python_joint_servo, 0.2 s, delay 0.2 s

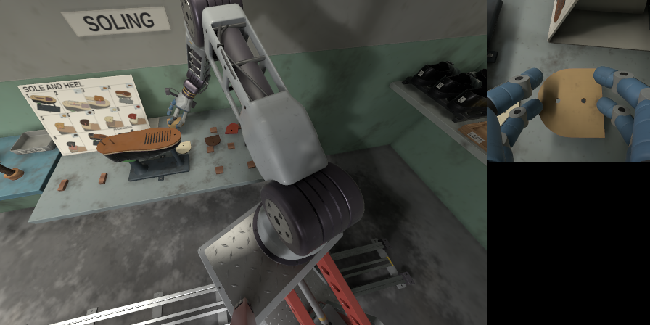R joints 9 61 79 59 52 -35, 958 54 91, 20 65 -73, 95 -30 -1, 49, tips 18 -33 147, 18 33 147, -18 39 148, -18 -38 147. Torso joints 466. Base. Camera 241 148 644, 45 -33 -83, -60 -80 0
arm.servo_j([0.165, 1.061, 1.381, 1.030, 0.901, -0.609])
arm.gripper.move(0.049)
arm.move_thumb(0.018, -0.033, 0.147)
arm.move_index(0.018, 0.033, 0.147)
arm.move_middle(-0.018, 0.039, 0.148)
arm.move_ring(-0.018, -0.038, 0.147)
torso.move(0.466)
base.move(0.000, 0.000, 0.000)

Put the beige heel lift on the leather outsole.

arm.servo_j([0.064, 0.790, 1.678, 1.255, 0.658, -0.475])
arm.gripper.move(0.050)
arm.move_middle(-0.018, 0.016, 0.142)
arm.move_ring(-0.018, -0.016, 0.142)
